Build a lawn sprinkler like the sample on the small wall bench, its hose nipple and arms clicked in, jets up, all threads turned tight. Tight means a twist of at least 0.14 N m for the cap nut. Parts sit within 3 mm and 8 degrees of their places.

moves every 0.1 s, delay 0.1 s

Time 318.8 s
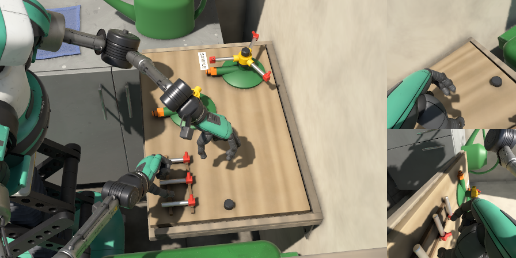C552 R487779421565575514481498598037t515511624i515583625m507544574r490540566l478539559e423715321 L520772433498599487400497494050t515486624i524421625m506421625r490460566l479461560e452750511

L517511446508498500500e512463442
L515513455506498500500e506463448
R500500500 L511516471503499500500e500476463
L506518486501499500500e498489480
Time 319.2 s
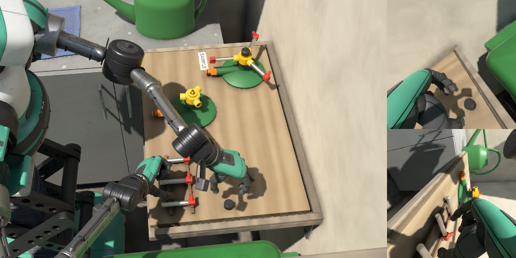C552 R487779420565575514480498598037t515511624i515583625m507544574r490540566l478539559e423715321 L527777411498600499400498491050t515486624i524421625m506421625r490460566l479461560e458735485

L503513496
hold
hold
hold
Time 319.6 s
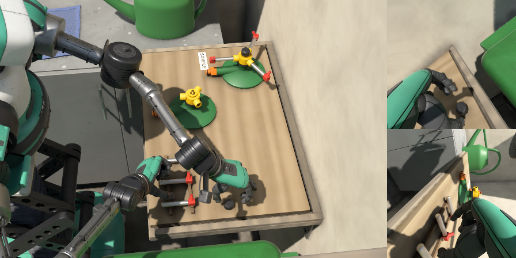C552 R487779421565575514480498598037t515511624i515583625m507544574r490540566l478539559e423715321 L528781409498600500400498490050t515486624i524421625m506421625r490460566l479461560e457733479

L499505500500500499500t500498500i500503500m500503500
L498510500t500495500i500505500m500505500e500500502
L498513500i500505500m500505500e501498502
L499513500t500496500i500505500m500505500e501497501
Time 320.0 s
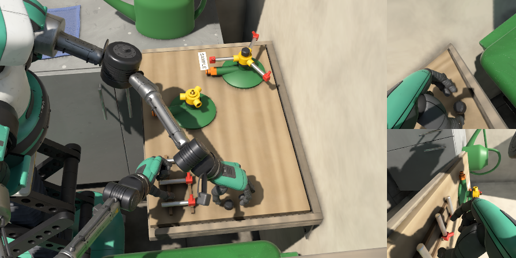C552 R487779421565575514480498598037t515511624i515583625m507544574r490540566l478539559e423715321 L527784409499600500400499490044t515483624i524424626m506424625r490460566l479461560e457733480

L499512500t500496500i500505500m500505500e501498500
L500507500t500496500i500505500m500505500e500498500
Lt500496500i500505500m500505500e500499500
L499500500t500496500i500505500m500505500
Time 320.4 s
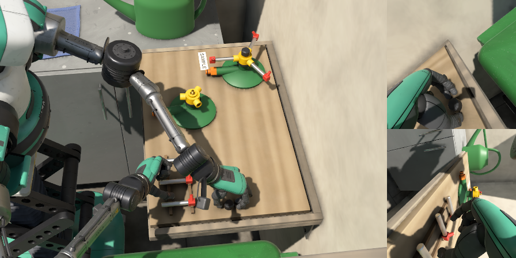C552 R487779421565575514480498598037t515511624i515583625m507544574r490540566l478539559e423715321 L527788409499600500400499490033t515478624i524430626m506430625r490460566l479461560e457732480

Lt500496500i500505500m500505500
Lt500496500i500505500m500505500
Lt500495500i500506500m500505500
Lt499500500i500506500m500501500
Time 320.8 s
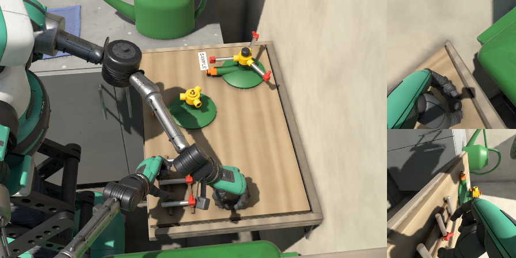C552 R487779421565575514480498598037t515511624i515583625m507544574r490540566l478539559e423715321 L527788409499600500400499490023t515474625i524437626m506436625r490460566l479461560e457732480

Li500506500
L500500500t501492499i500503499m500504499l500500499
Lt502481495i499505497m500508497r500499498l500500498
Lr500500497l500500497
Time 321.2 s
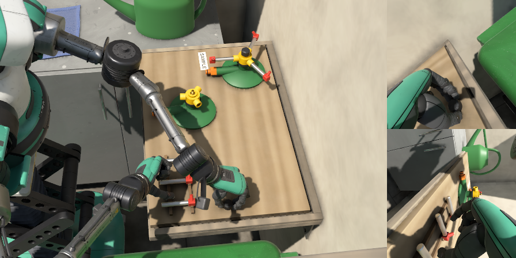C552 R487779421565575514480498598037t515511624i515583625m507544574r490540566l478539559e423715321 L527788409499600500400499490020t515474625i524440626m506437625r490460566l479461559e457732480

R500499502t499503500i500497500 L500498501t502481494i498508497m499509496r500500497
R499499510t499505500i500495500 L499486504r500500497l501500497
R498499519t500505500i500495500 L497474510500498500500r500500497
R497498530t500504500i500495500 L492472528500494500500m500510496r500500497l501499498
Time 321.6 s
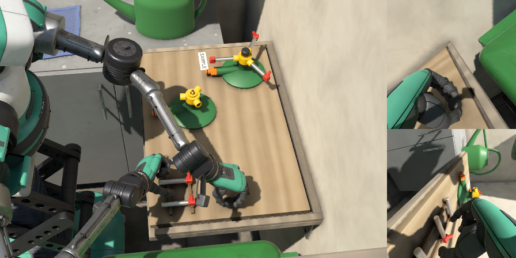C552 R487779423565575514480498598032t515514624i515579625m507544574r490540566l478539559e425716322 L527784410499600500400499490018t515471624i524439625m506437625r490460562l479461556e458731481

R496497538t500504500i500496500 L486475546500491500500t502482495i498510497r500500497l500500498e509492548
R496496545t500502500 L483479557500489500500t502479493i498511496m500512495l500500498e505493556
R495496548t501511498i501489498m500500498r500500498l501501499 L482483561501489501500t502477492i498512496m500513494r500499497l500500498e500496556
R495497548t500501500i500498500m499500500r501500500l501500500 L482485561501489501500t502476491l500499498e495498555
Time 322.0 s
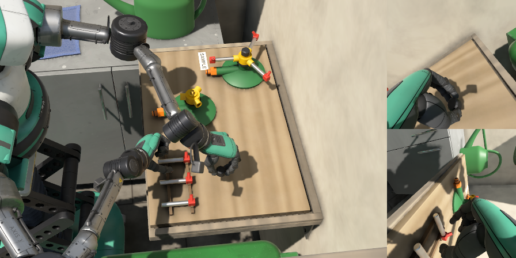C552 R486778440564575514480499598026t515518624i515574625m507544574r490540566l478539559e438718330 L521774429500600499403500477018t515471624i524440625m506437625r491460559l479460553e461728500

R495497547i500502501r500500501 L482486561501488501500e491498552
R495496547500501499500r500500501l500500501 L482485560500488501500r499499499l500499499e488496549
R495497547m500500501 L481486561500488501500e484496548
R495497546 L481485561501488501500e481495546
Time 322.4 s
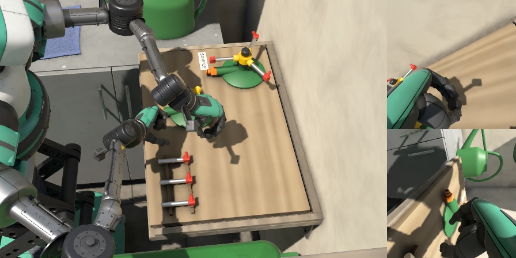C552 R483777461565575513481499598024t515519624i515574626m506544574r490540566l479539559e453723346 L513768455500600499408499461017t516471624i524439625m506437625r490459557l478459551e457727522

R495497543 L482486560501489501500i498512495r500498499l500499499e478495543
R496499537 L484487555501490501500e477495539
R497502530 L485490548501491501500e477496534
R498506520 L489497536501493501500e482498524
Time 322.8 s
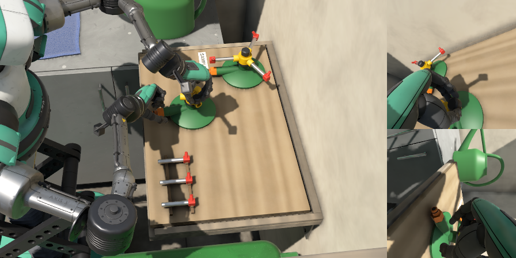C552 R481776479565575513481499598025t515519624i515574626m506543574r490540566l479539560e462726364 L506762480500600499415499447017t516471624i524440625m506437625r490457556l478458551e448725541

R498509511 L493504523500495501500
R499507504 L497504511
hold
hold
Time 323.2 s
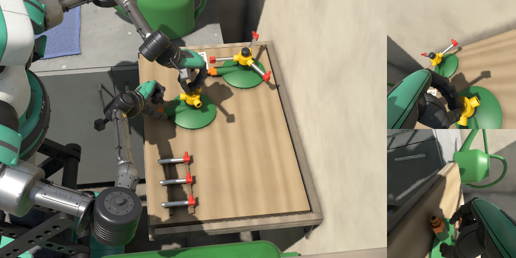C552 R481779483565575513481499598025t515519624i515574626m506543574r490540566l479539560e464729370 L503763489499600499419499442017t516471624i524440625m506437625r490457556l478458550e442725549

L499500499501500500500
hold
L500500500
R500500500
R501502500 L502502500
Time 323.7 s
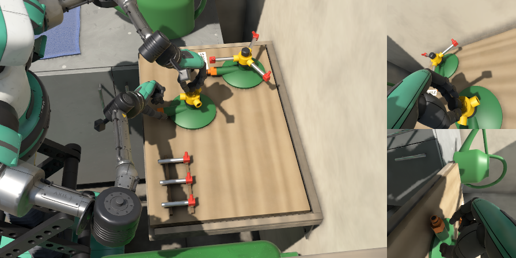C552 R481779483565575514481499598025t515519624i515574626m506543574r490540566l479539560e464730370 L503763489499600500419499442017t516471624i524440625m506437625r490457556l478458550e442725549

R502506501500499499500 L503504501
R504509502 L502504500500501499500
R504511502 L501503500
R503511502 L500503500
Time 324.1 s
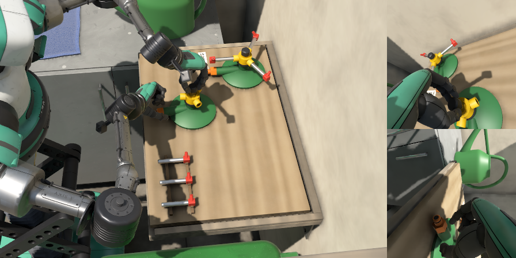C552 R482781483565574514480499598025t515519624i515574626m506543574r490540566l479539560e464731370 L504764489500600500418500442017t516471624i524440625m506437625r490457556l478458550e442725549

R503509502 L500503500
R502506501 L500503500
R501503500 L500503500
hold
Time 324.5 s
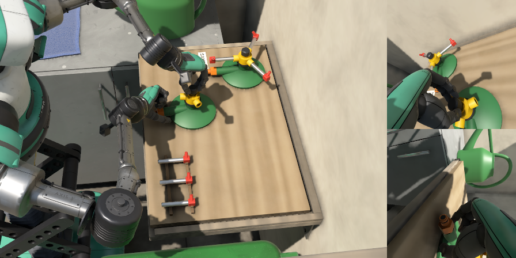C552 R483785484565574514480499598025t515519624i515574626m506543574r490540566l479539560e464733371 L504766489500600500418500443017t515471624i524440625m506437625r490457556l478458550e442726549

hold
R500500500
hold
L499500500500501500500t502474491m499514494
L499500500500507500500i497512496m499514493
L499501500499516501500t502473490
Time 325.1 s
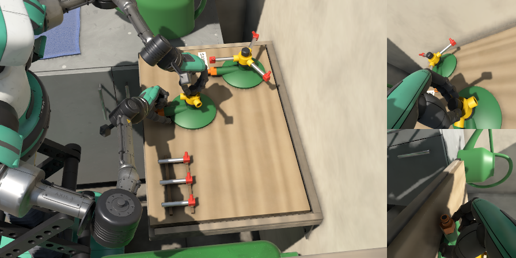C552 R483786484565574514480499598025t515519624i515574626m506543574r490540566l479539560e463733371 L504766489500600500418500443017t516471624i524440625m506438625r490457556l478458550e442726549

L499501500499527501500
L499500500500536500500
L499501499500546500500e471493524
L499501499499552500500
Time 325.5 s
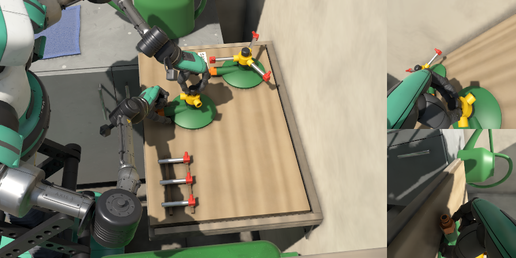C552 R483786484565574514480499598025t515519624i515574626m506543574r490540566l479539560e463733371 L504766489499600500403499477017t516471624i523440625m505438624r490457556l478458550e435726556

L498500500499552500500
L499500500499550500500
L500500500499549499500
L500500500499549499500
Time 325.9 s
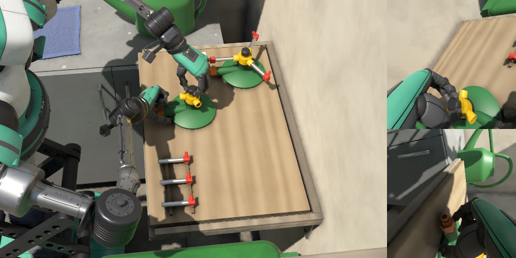C552 R483786484565574514480499598025t515519624i515574626m506543574r490540566l479539560e463733371 L503766488499600501413499550017t516471624i523440625m505438624r490457556l478458550e425724562

L500500500499550500500
L500500500499553500500
L500500500499555500500t500473490m500513494e531505476
L500500499500556500500
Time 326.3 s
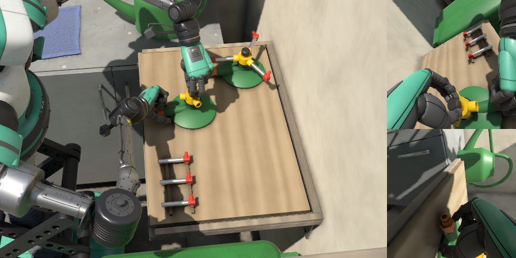C552 R483786484565574514480499598025t515519624i515574626m506543574r490540566l479539560e463733371 L503767488500600500470500595017t517471624i523440625m505438624r490457556l478458550e430726559

L500500499500556500500
L500500499500556500500
L500500499500546500500e529494465
L499500499500525500500t499473490
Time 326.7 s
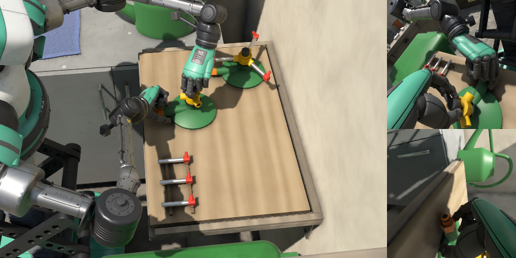C552 R483786484565574514480499598025t515519624i515574626m506543574r490540566l479539560e463733371 L503767488500600500550500587017t517471624i523440625m506438624r490457556l478458550e445727544

hold
hold
hold
hold
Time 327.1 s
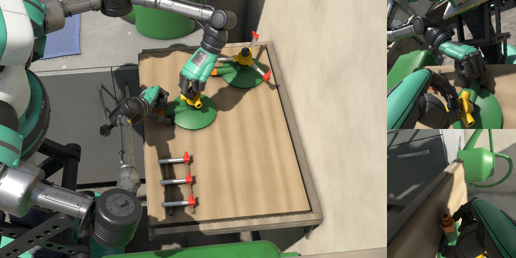C552 R483786484565574514480499598025t515519624i515574626m506543574r490540566l479539560e463733371 L503767488500600499567501574017t515471624i523441625m506438624r490457556l478458550e449726540

hold
L502499500501497501500t500478493i499509497m500511496
Ri500500499 L504499500501493502500t500491498i500504499m500504499
L504500500501484501500t500501500i499500500m500500499
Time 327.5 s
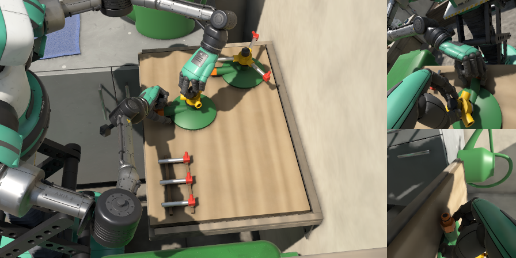C552 R483786484565574514480499598025t515519624i515575626m506543574r490540566l479539560e463733371 L503767488499600500566501575017t515471624i523440625m506438625r490457556l478458550e449726539

L502500501501473500500t500501500i499499500m500499500
L500500502501458500500t501502500i499498500m500499500
L499500502501447499500t501502500i500498500m500498500e464500540
L499500502501442499500t501505500i500494500m500496500r500501501l500500501
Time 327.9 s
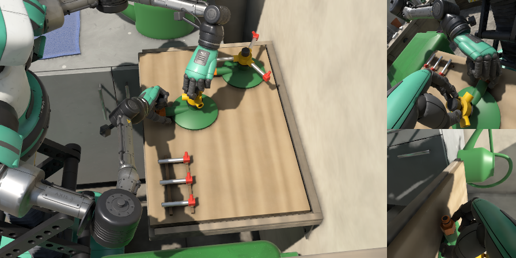C552 R483786484565574514480499598025t515519624i515575625m506544574r490540566l479539560e463733371 L504766488498600501532500595022t515474624i523438625m506435625r490457556l478458550e443727547

L499500501500441499500t500505500i500490500m500492500r500502504l500502504
L499499500500444499500t500503500m500493500l501503504
L498499500500449499500r500501506l500501504e478489516
L498499499500451499500m501500500l500500502
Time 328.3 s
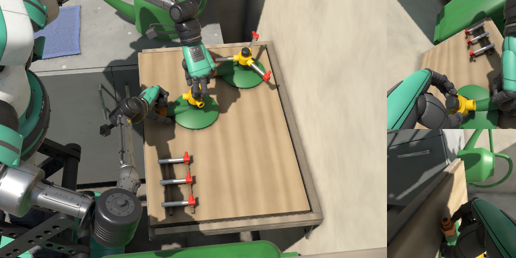C552 R483786484565574514480499598025t515519624i515575625m506544574r490540566l479539560e463733371 L504767489498600502449497586035t515478624i523429625m506427625r490459559l478460554e428725560

L498500499500451500500m500502500r500500502l500500502
L499500499500449500500m500502500r500500502
L500500499501445500500r500500502l501500502
L500500499501442500500
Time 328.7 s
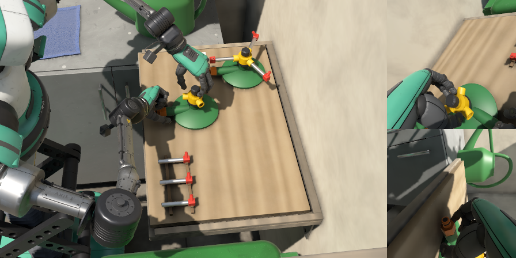C552 R483786484565574514480499598025t515519624i515575625m506544574r490540566l479539560e463733371 L503767489498600500405498530036t515479624i523428625m506427625r490459563l478461556e426723562

L500499499501441500500r500500502l500500502
L499499499502448500500m500501500
L499499499502469500500r500501501l500500501
Li501501500l501500501
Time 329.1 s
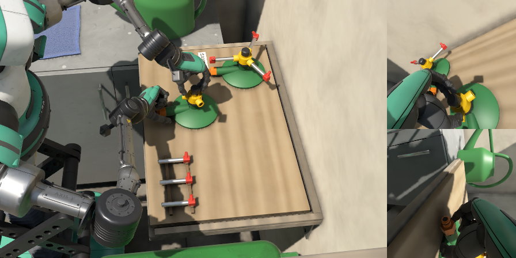C552 R483786484565574514480499598025t515519624i515575625m506544574r490540566l479539560e463733371 L503766488499600499413498450036t515479624i523427625m506428625r490459565l478461559e440726551

hold
Li500501500
L500500500t500497500m500504500
L502501502500501500500t500496500m500505500
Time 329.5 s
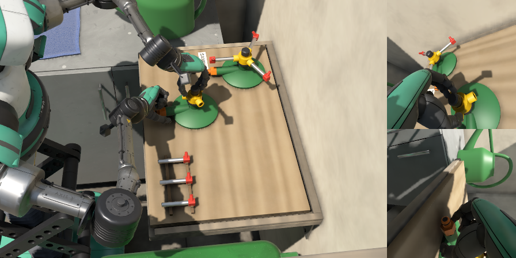C552 R483786484565574514480499598025t515519624i515575625m506544574r490540566l479539560e463733371 L503766488499600500418499442036t515479624i524427626m506428625r490460566l479461559e442726549

L503501504500503499500t500496500m500505500
L502500503500506499500t500496500m500499500
L500500501500511499500t500496500
L500500500500518500500
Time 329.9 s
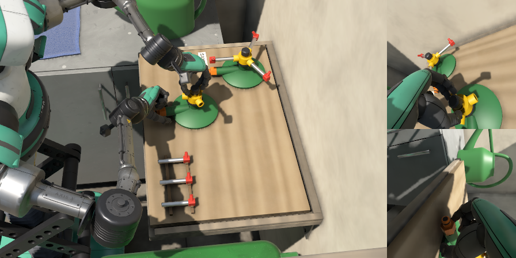C552 R483786484565574514480499598025t515519624i515575625m506544574r490540566l479539560e463733371 L504767489499600500416500446029t515474624i524428625m506433625r490460566l479461559e441726550

L500500500500529500500i500501500m500501500
L500500501500543500500t500494498i500505499m500505498r500500499l500500499e471493525
L500499501499552500500t499498500i500504500m500503500r500499500l500501500
L501498502499553500500t499502500i500505500m500504500
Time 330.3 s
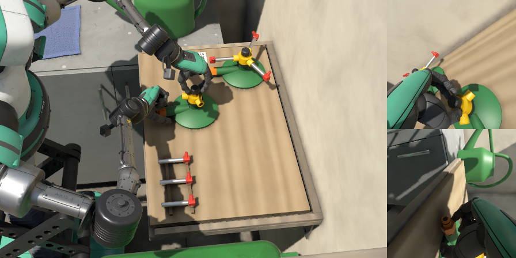C552 R484786484565574514480499598025t515519624i515575625m506544574r490540566l479539560e463733371 L504767489499600501401499487024t516470624i524430625m506432625r490460566l479461559e432725557

L501499501499551500500t499503501m500499501r500500501l500500501
L501500500499550500500t500496499m500502499r500501500
L502499500499549500500t502484496i499507498m500506498r500500497l500499498
L502499500499549500500t503474491i498512496m500511495l501500497
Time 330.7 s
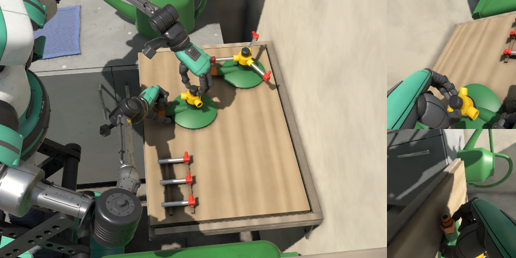C552 R483786484565574514480499598025t515519624i515575625m506544574r490540566l479539560e463733371 L505767490499600502419498559023t515471624i524433626m506434625r490460566l479461560e425724562

L501499499499552500500t502476491i498514496m500510496r500500497l501500497
L501499499499554500500t502476491i498516495m499510496r500500497l501499497e529505478
L501499498499556500500i498517495r500500497l501500498
L500499498500559500500i498518494m500508497r500500497l500500498
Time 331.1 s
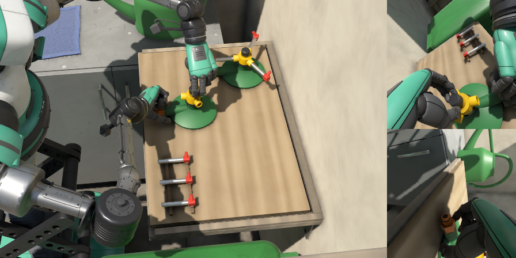C552 R483786484565574514480499598025t515519624i515575625m506544574r490540566l479539560e463733371 L505767490499600501483499598015t516466623i524432625m506439623r490460562l479460556e433726556

L500499498500560500500t501479492i498516496m501506498r500500497l500500498e539496456
L500499498500552500500t501482493i498513496m501504499l500500498
Ri500499501 L500499499500530500500t500484495i498512497m500503499r500499498l500499498
Lt500488496i498511497m500501499r499499498l500499498
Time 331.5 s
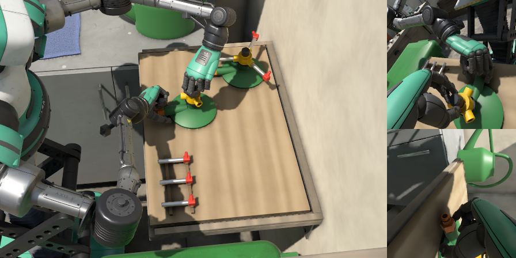C552 R484786484565574514480499598025t515519624i515575625m506544574r490540566l479539560e463733371 L506767489499600500562501579014t516466623i524432626m506441623r491460559l479460553e449726539

Lt499495499i499507499m500498501
Lt499496499i499506499r500499499l500499499
L499499501t499497499r500498499
Li499506498r500499500
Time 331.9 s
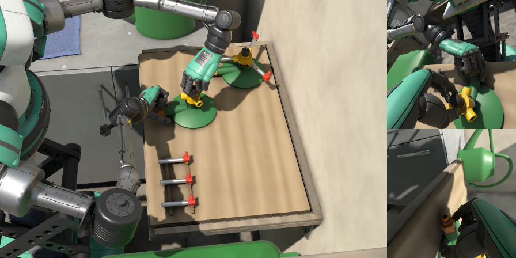C552 R483786484565574514480499598025t515519624i515575626m506544574r490540566l479539560e463733371 L505767489499600500568501573017t515467624i524432626m506439624r490459557l478459552e451725537

Ri500499499 L499499501500498500500t500499500i500502500
L498498501501495500500t501500500i500499500r500501500
L498498502501487500500t500501500i500499500m500499500r500501500
L498499502500476500500t500501500i500498500m500498500
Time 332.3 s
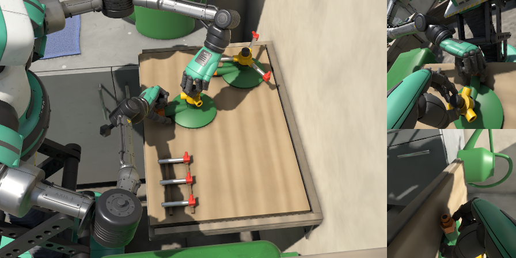C552 R484786484565574514480499598025t515519624i515575625m506544574r490540566l479539560e463733371 L505767489499600501565500576018t515468624i525431626m506439625r490458557l478458551e450726538

L499499502500462500500t500502500i500498500m500497500e476502531
L499499502500449500500t501504500i500496500m500496500
L498500502500443500500t501509500i499495499m500492500r500500503l500501501
L497499502500441499500i499499499r500501504l501502505
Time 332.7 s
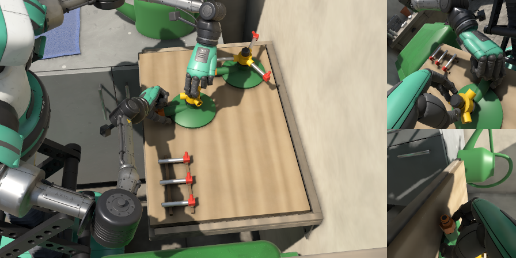C552 R484786484565574514480499598025t515519624i515574625m506544574r490540566l479539560e463733371 L505766490499600501528499596023t514470624i525429626m506436625r490459557l478458551e440727550

L497499501500443499500t500505500r499499505l500501504e464489528
L497499500499447499500i500502500m500498501r500501505l500501502
L498499499499450499500r500501504l500500502
L498501499500452500500r500501503
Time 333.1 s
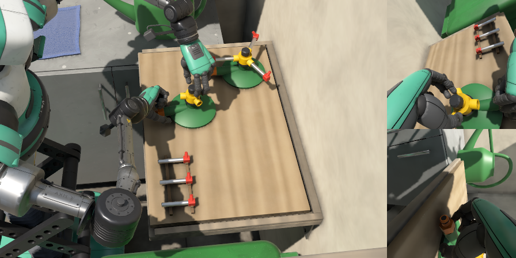C552 R483786484565574514480499598025t515519624i515574625m506544574r490540566l479539560e463733371 L504766491499600501439498579035t515478624i524427625m506429625r490459562l478460555e426723562

L498500499500452500500r500500502
L498500498500449499500l500500502
L498499498501445499500
L499499498501442500500
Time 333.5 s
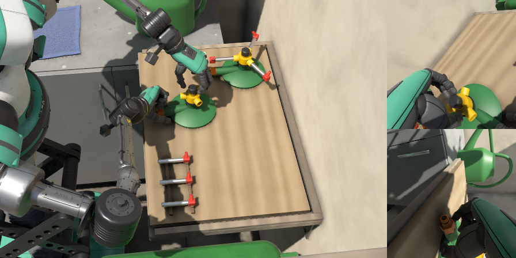C552 R483786484565574514480499598025t515519624i515574625m506544574r490540566l479539560e463733371 L503767491499600500402499518036t515478624i524428625m506428626r490460565l478460557e426723562

L500500498501442500500l501500501
L499500498501458500500
L499500499501481501500
Ll500501501
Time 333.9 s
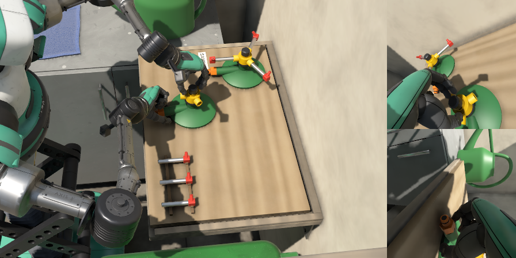C552 R484786484565574514480499598025t515519624i515574625m506544574r490540566l479539560e463733371 L503766490500600500417500445036t515478624i524428625m506428626r490460566l479460559e440726551

hold
Lt500499500i500501500m500502500
L499500500501501500500t500495500i500505500m500506500
L498500501501502499500
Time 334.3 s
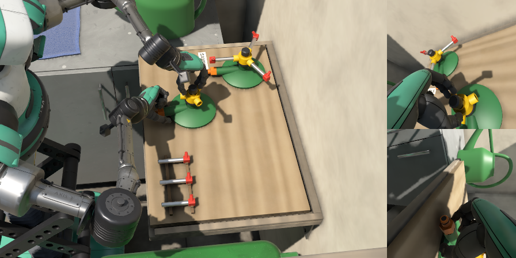C552 R483786484565574514480499598025t515519624i515574625m506544574r490540566l479539560e463733371 L503766490499600500419499441035t515478624i524428625m506428626r490460566l479461560e441727550

L498500501500504499500t500496500i500505500m500506500
L499500501500508500500t500496500m500504500
L500499501500515500500t500496500i499500500
L500500501500523500500t500499500i500502500e484494516
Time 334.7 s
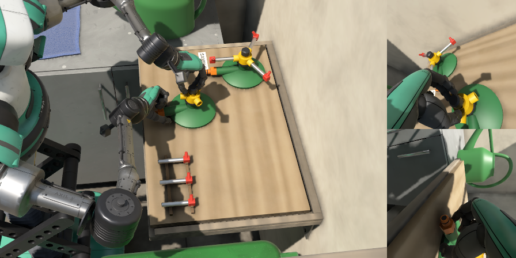C552 R483786484565574514480499598025t515519624i515574625m506544574r490540566l479539560e463733371 L502767490500600501415500447024t515473624i524432626m506436626r490460566l479461560e439726551

L500500500499536501500t501493498i499506499m500504498r500500499l500499499
L500500501499549501500t501484495i499511497m500508496r500500497l501500497
L501499502499554500500t502475490i498515495m500512494l501500497
L501499502499552500500r500500497l501500497
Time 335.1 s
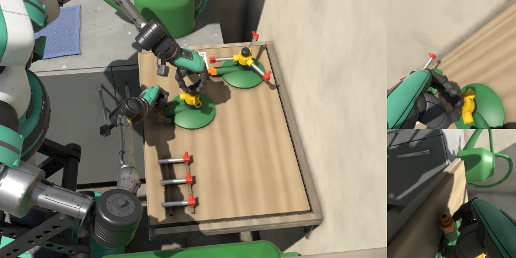C552 R484786484565574514480499598025t515519624i515574625m506544574r490540566l479539560e463733371 L502767490499600501401499486019t515470624i524433626m506439624r490460565l479461559e429724560

L502499501499550500500t503478492i498518495m500507498r500500497l501500497e488495507
L503498500499549499500t502480493m499505499r500500497
L503498500499549499500t502481493i498517495r500500497l500500498
L502499500500551500500t502486495i498513496m500501499r500499497l500500498
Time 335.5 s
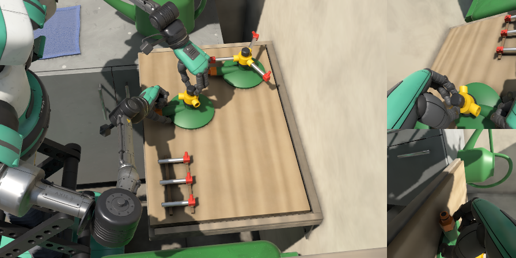C552 R483786484565574514480499598025t515519624i515575625m506544574r490540566l479539560e463733371 L503767491499600501425499566011t515466623i524433626m506445622r490460561l479461555e423723563

L502499499500553501500t501493497i498510497m501497501l500499498
L502499498499556501500t501497499i498508498m501495502r500499498l500499498
L501499497499558500500t500499500i499507499m500495503
L501499497500559500500t500499500r499498499l500499499e541498460
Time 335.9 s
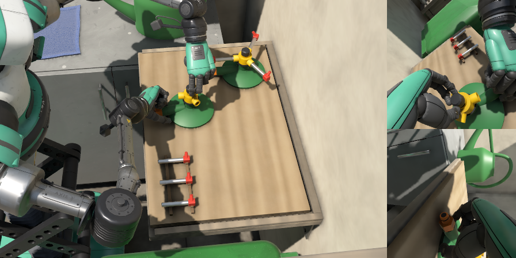C552 R483786484565574514480499598025t515519624i515575625m506544574r490540566l479539560e463733371 L504767491499600501493499600013t515467623i524432626m506444623r490460558l479460552e434727556

Ri499499501 L501499497501558500500m500499501l500499500
L500499499501542500500t500499500i499506499r499499501l500499501
L500499500500519500500i499505499m500499500r500500502l500500502
Lt500499500i499504499r500501503
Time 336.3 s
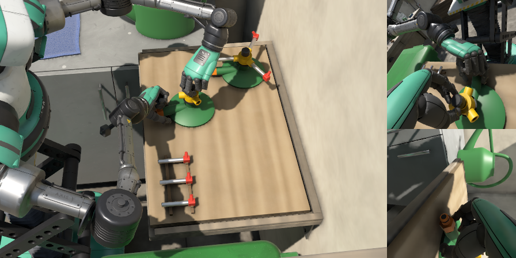C552 R484786484565574514480499598025t515519624i515576626m506543574r490540566l479539560e464733371 L505767489500600500565500576017t515469624i524433626m506441625r490458557l478459552e449726540

Lt500499500r500501503l501501502
Ri500499499 L499500500501499500500t501500500i500503499l501501502
Lr500500502l501501502
L500499501t500499500i500501500l500500501
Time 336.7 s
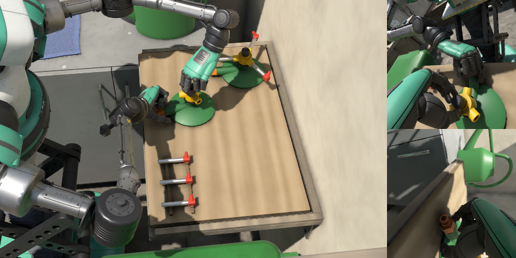C552 R483786484565574514480499598025t515519624i514575626m506543574r490540566l479539560e463733371 L504767490500600500568500573018t515470624i524434626m506440625r490459560l479460554e450726539

Ri500499500 L499499503500497501500t500499500i499500500r500500499l500500499
L499500504500491501500t499500500i500499500m500499500
L499500503501481501500t500502500i500499500m500498500
L499500503501470500500t500503500i500498500m500497500e481499525
